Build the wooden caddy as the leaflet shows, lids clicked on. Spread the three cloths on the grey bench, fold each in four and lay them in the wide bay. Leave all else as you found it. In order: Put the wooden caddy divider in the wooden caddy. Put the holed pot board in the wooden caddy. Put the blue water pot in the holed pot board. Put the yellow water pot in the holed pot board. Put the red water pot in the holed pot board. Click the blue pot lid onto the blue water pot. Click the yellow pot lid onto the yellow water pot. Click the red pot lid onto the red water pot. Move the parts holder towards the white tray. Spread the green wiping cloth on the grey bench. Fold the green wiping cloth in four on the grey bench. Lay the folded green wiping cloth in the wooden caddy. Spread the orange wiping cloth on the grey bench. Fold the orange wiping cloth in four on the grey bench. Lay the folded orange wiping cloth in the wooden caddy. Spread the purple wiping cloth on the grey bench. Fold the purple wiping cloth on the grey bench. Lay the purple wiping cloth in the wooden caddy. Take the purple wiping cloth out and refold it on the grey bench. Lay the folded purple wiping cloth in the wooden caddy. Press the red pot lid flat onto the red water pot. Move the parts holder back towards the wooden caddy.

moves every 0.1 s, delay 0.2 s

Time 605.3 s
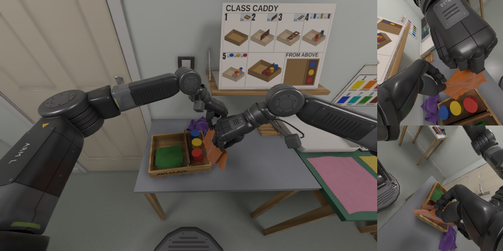C544 R528592320496599515401497487000t513536624i524549625m506550626r490543556l478542551e621556281 L525592345502600500401502488000t516464625i524450625m506449625r490457556l478458551e429551315 E500542

hold
hold
hold
hold
hold
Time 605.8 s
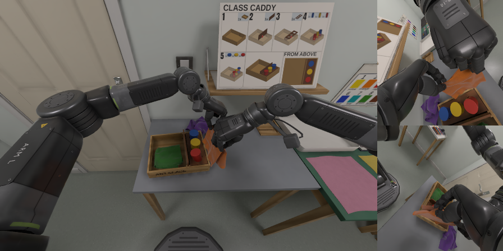C544 R527592320495599515401497487000t513536624i524549625m506550626r490543556l478542551e619556282 L524592345502600500401502488000t516464625i524450625m506449625r490457556l478458551e427551315 E500542

hold
hold
hold
hold
hold
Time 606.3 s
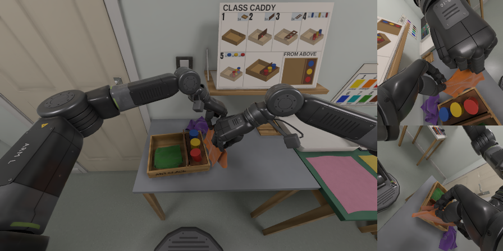C544 R527592320495599515401497487000t513536624i524549625m506550626r490543556l478542551e619556282 L524592345502600500401502488000t516464625i524450625m506449625r490457556l478458551e427551315 E500542

hold
hold
hold
hold
hold
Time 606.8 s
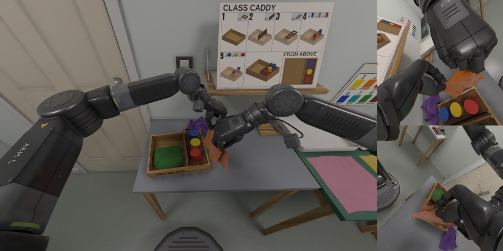C544 R527592320495599515401497487000t513536624i524549625m506550626r490543556l478542551e619556282 L524592345502600500401502488000t516464625i524450625m506449625r490457556l478458551e427551315 E500542

hold
hold
hold
hold
R499504500 L499504500
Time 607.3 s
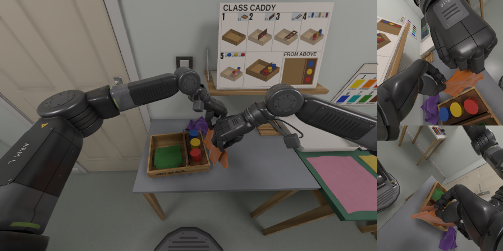C544 R527592320495599515401497487000t513536624i524549625m506550626r490543556l478542551e619556282 L524592345502600500401502488000t516464625i524450625m506449625r490457556l478458551e427551315 E500542

R498509502 L498508502
R498512503 L498512504
R498513504 L498513504
R498514504 L498515504
R497515504 L497515504501499500500
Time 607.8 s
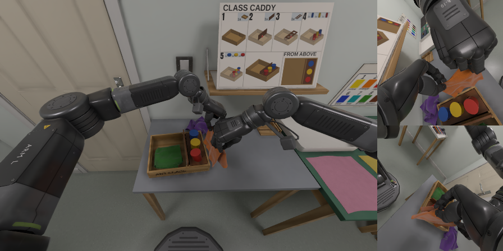C544 R527595322495599515401497487000t513536624i524549625m506550626r490543556l478542551e619558282 L523595347502600500401502488000t516464625i524450625m506449625r490457556l478458551e427553315 E500542

R495515504 L496515505
R492514504 L493514505
R486510504 L486510505
R481506504 L480506505
R477504504 L477504504
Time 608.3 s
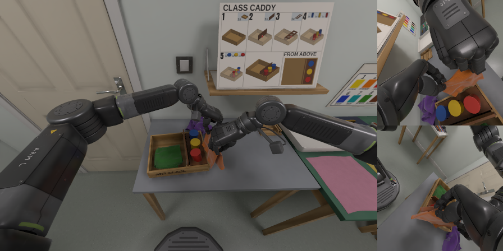C544 R525603324495599515401497487000t513536624i524549625m506550626r490543556l478542551e617561284 L522604349501600500401501487000t516464625i524450625m506449625r490457556l478458551e427558315 E500542

R476504504 L476503504e484502496
R476504504e483500517 L476504504e483501495
R476504505 L476504505e484502495
R475504505 L475504505e485504495
R474504505500500501500 L475503506e484502494
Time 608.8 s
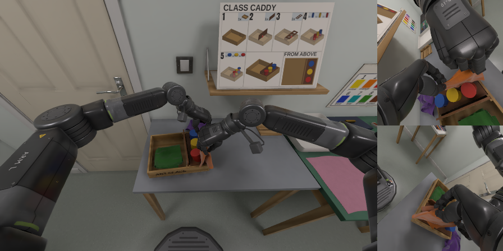C544 R514607327495599515401497487000t513536624i524549625m506550626r490543556l478542551e609563292 L511607352502600501401502487000t516464625i524450625m506449625r490457556l478458551e419560313 E500542

R474503506 L474503506500500501500e485503494
R475503506500500501500 L474503506e487503495
R475504506501500502500 L475504506500500501500
R475506505 L476505506500500501500
R477508505500500502500 L476508505499500502500
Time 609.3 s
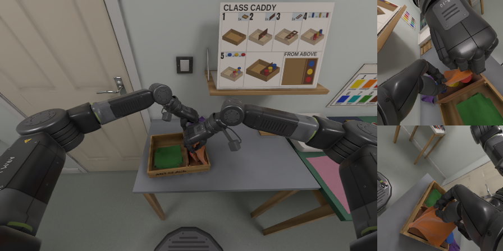C544 R502609331494599515401496487000t513536624i524549625m506550626r490543556l478542551e599564300 L498609356501600500401501487000t516464625i524450625m506449625r490457556l478458551e411562310 E500542

R478509505 L477510504499500503500
R478510504500500502500 L478511504
R478510503 L479510504500500502500
R479511503500500501500 L479510504500500502500
R480510503500500502500 L480510504500500502500
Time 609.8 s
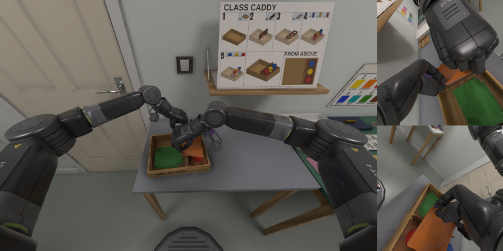C544 R491613333492599514401494487000t513536624i524549625m506550626r490543556l478542551e589568306 L487613358498600500401498487000t516464625i524450625m506449625r490457556l478458551e405564307 E500542

R482512502e485506504 L482512502500500503500
R484514500 L484513500500500503500
R486514499501500501500 L486514499500500503500
R487515498500500502500 L487515498
R488513498 L488513499500500502500e496502498
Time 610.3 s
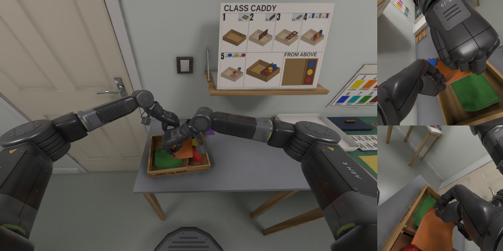C544 R479621336489598514401491487000t513536624i524549625m506550626r490543556l478542551e581572308 L476621361494600499401494487000t516464625i524450625m506449625r490457556l478458551e402567305 E500542

R488512499 L488513499500500502500
R489511499500500501500 L489511499500500502500
R490511498 L490511498500500502500
R492510498500500501500 L492509498500500502500
R493507498 L493508498
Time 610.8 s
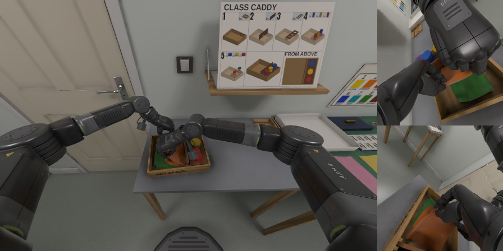C545 R473627335488598514401490487000t513536624i524549625m506550626r490543556l478542551e575577309 L470627361491600499401491487000t516464625i524450625m506449625r490457556l478458551e400568303 E500542

R496504499500500501500 L496504499500500501500
hold
hold
hold
hold
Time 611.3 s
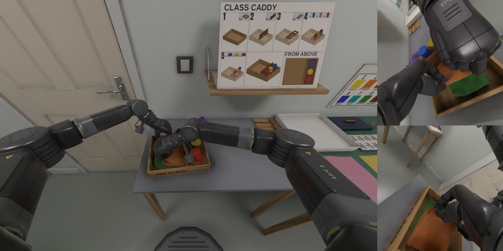C544 R469632335486598513402488487000t513536624i524549625m506550626r490543556l478542551e572580309 L466632360488599499402488487000t516464625i524450625m506449625r490457556l478458551e399570302 E500542

hold
hold
R502499499 L502498499
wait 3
L500499498
R498501498 L498501498
R496504498 L495504498499500501500
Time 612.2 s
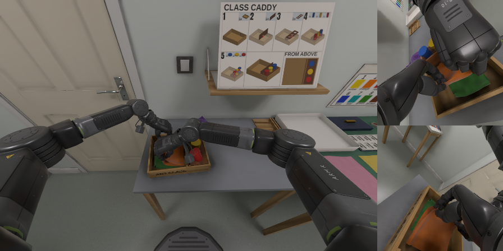C544 R470631335486598514402488487000t513536624i524549625m506550626r490543556l478542551e572580309 L467631360488599499402488487000t516464625i524450625m506449625r490457556l478458551e399569302 E500542

R493506498501500501500 L493506498499500502500
R492507498 L492508498
R491508497500501501500 L491508498500500502500
R491509497500501502500 L490509498500500502500
R492509498 L492509498500501502500
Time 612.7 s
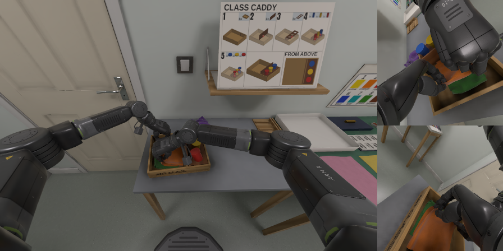C544 R467634335485598514402487487000t513536624i524549625m506550626r490543556l478542551e570581309 L464634360486599498402486487000t516464625i524450625m506449625r490457556l478458551e398570302 E500542

R495510499500500501500e494504499 L494510498500500502500
R496509498500500501500 L496509498500500502500
R497507498 L497508499
R498504498500500501500
hold
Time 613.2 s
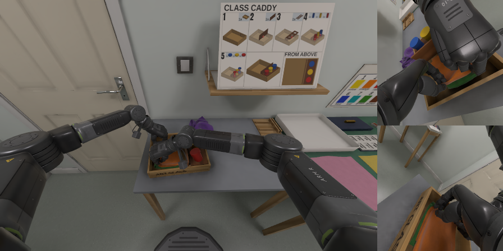C544 R463639334483598514402485488000t513536624i524549625m506550626r490543556l478542551e567584308 L459640359483599498402483487000t516464625i524450625m506449625r490457556l478458551e397572301 E500542

R501499499
hold
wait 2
R499498499 L499498499
R498497499 L498497498
R497496499 L497496498
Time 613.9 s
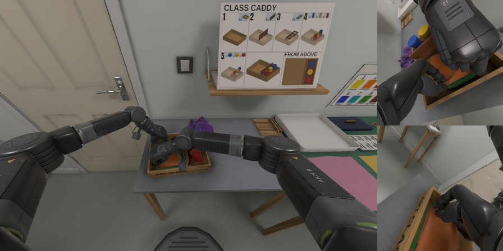C544 R462641334483597514402484488000t513536624i524549625m506550626r490543556l478542551e566585308 L459641359483599498402483487000t516464625i524450625m506449625r490457556l478458551e397573300 E500542

R497496499 L497496499
R497496499500499500500 L497496499
R497496499 L497497499
hold
L500498499
